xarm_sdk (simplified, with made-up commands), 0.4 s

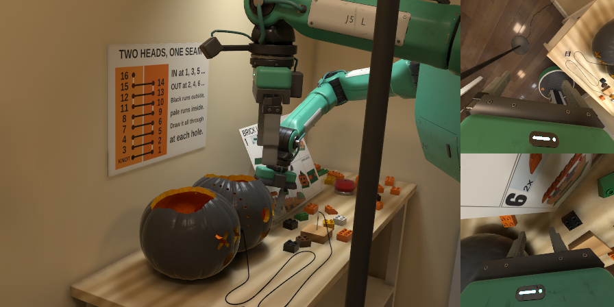R 489 -277 819, 15 12 -98, -95 -25 -18, 49. L 566 419 1163, 0 0 -100, 0 -100 0, 110. Base. Camera 636 1219 1345, -2 -97 -24, -100 1 5
right.set_servo_cartesian([489.1, -277.0, 818.9, -169.9, 4.4, -74.5])
right.set_gripper_position(382)
left.set_servo_cartesian([566.2, 418.5, 1163.5, 179.9, 0.1, 0.0])
left.set_gripper_position(850)
base.move(0.0, 0.0, 0.0)

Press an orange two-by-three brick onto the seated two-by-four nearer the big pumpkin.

right.set_servo_cartesian([479.2, -268.6, 821.4, -172.7, 11.6, -89.6])
base.move(0.0, 0.1, 0.0)
